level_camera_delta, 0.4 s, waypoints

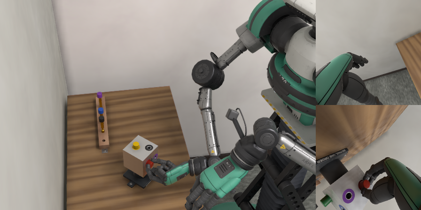R -15 1140 955, -83 -4 56, -54 33 -77, 13, tips 15 31 124, 23 61 125, 6 58 125, -10 43 56, -22 41 51. L 133 835 600, 0 100 1, 92 0 40, 96, tips 15 12 123, 21 -106 124, 4 -106 125, -13 -107 122, -28 -104 102. Base. Camera 2076, 0 67 75, 100 -1 0

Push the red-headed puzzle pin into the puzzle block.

R499499500499501500507t500497500i500504500m500504500r500500500l500500500 L499500500500500500500 B500500500
